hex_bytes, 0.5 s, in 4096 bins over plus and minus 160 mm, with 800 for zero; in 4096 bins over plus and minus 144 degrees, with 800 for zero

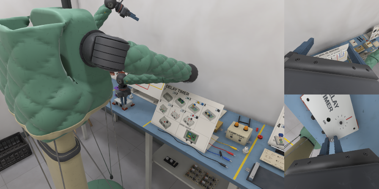R -152 786 1265, 0 100 0, 86 -1 51, 16. L -52 184 1527, 83 51 25, 23 9 -97, 110. Base. Camera 840, 0 49 87, 100 1 0

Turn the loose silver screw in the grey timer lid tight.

7F98007FF7FF7FD4ACDB4802805801800800800000800800800
